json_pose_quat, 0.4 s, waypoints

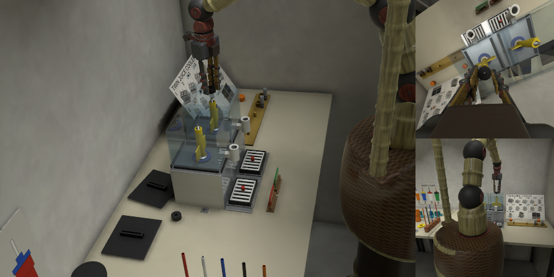R 586 327 336, -1 0 -100, -27 96 0, 33. Base. Camera -666 1104 1164, 70 -42 -58, -57 -82 -10
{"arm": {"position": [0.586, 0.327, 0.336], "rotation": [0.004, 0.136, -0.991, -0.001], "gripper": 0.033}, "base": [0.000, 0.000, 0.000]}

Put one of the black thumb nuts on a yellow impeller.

{"arm": {"position": [0.585, 0.327, 0.333], "rotation": [0.004, 0.135, -0.991, -0.001], "gripper": 0.027}}
